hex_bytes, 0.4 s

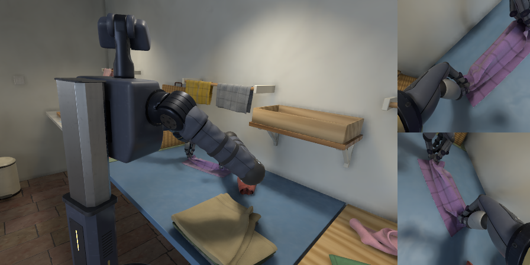R 153 503 1113, 1 100 2, -1 -1 100, 0, tips 13 46 124, 21 48 125, 2 53 127, -12 47 122, -28 49 110. L -30 504 1255, 1 100 2, -78 2 -63, 0, tips 15 -38 125, 23 -51 126, 5 -53 126, -13 -47 122, -28 -49 110. Base. Camera 556, 1 27 96, 100 -5 0

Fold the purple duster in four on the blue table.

8097E99238047FA800FFF80080080080080080080080080080080080080080080080080A9207FD8067FEFFF8008008007FB80C7FC800800800800800800800800800800800800
